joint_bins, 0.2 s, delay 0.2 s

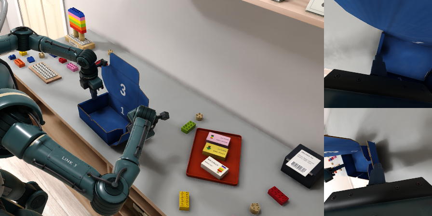R joints 41 62 -46 107 87 -62 39, 474 -226 113, 28 53 -80, -3 -83 -56, 0. L joints 78 25 -89 92 70 -89 66, 496 97 86, 14 11 -98, -2 -99 -11, 0. Torso joints 397. Base. Camera -123 -966 954, 55 57 -61, 73 -68 3

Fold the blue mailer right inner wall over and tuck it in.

131 113 124 115 135 121 122 104 128 128 128 129 128 128 128 0 128 128 128 128
